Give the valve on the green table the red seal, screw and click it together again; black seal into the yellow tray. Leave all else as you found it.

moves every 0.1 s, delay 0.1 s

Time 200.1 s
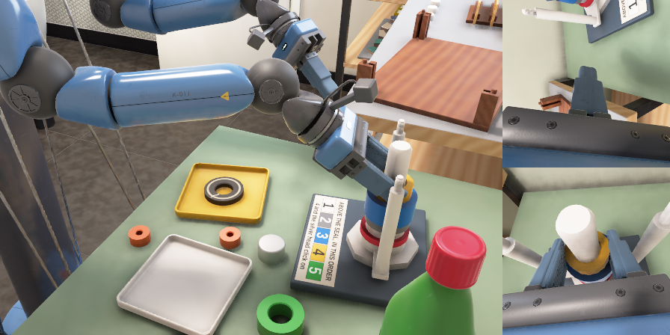C535 R551607391579558480476500403053e425572404 L535599447554556437463583542000e427577508

R500496500
hold
R500496500500501500500
hold
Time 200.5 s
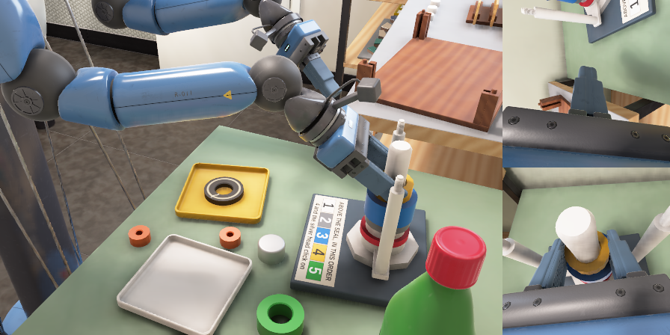C535 R551607391578560481476500403053e426572404 L535599447554556437463583542000e428577508

hold
R500498499
R500499499500501500512
R500500499
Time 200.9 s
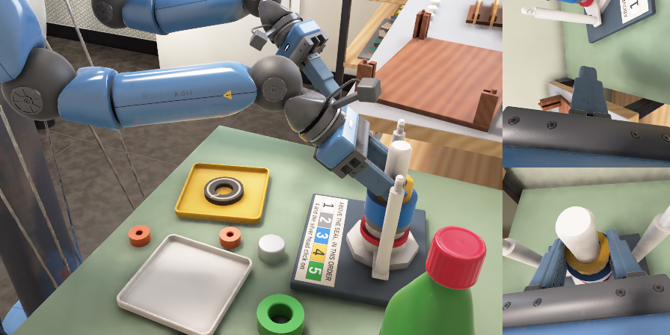C535 R551607391578560481476500403053e426572404 L535599447554556437463583542000e427577508

hold
hold
hold
hold
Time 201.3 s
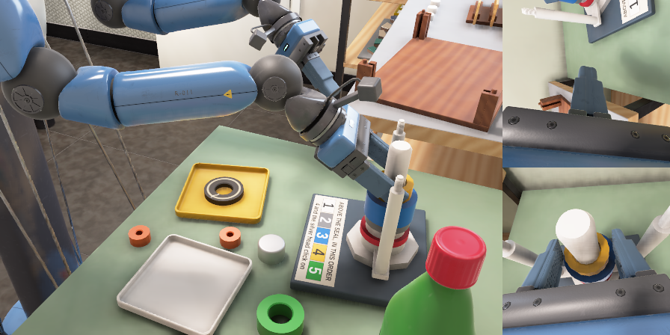C535 R552607390578560481476500403065e426572404 L535599447554556437463583542000e427577508

hold
hold
hold
hold
R499501500
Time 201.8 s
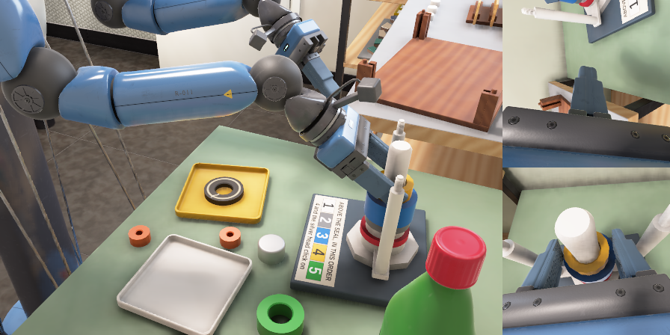C535 R552607390577560480475500403065e426572404 L535599447554556437463583542000e427577508

hold
hold
hold
R477494506
R455490510500501500513
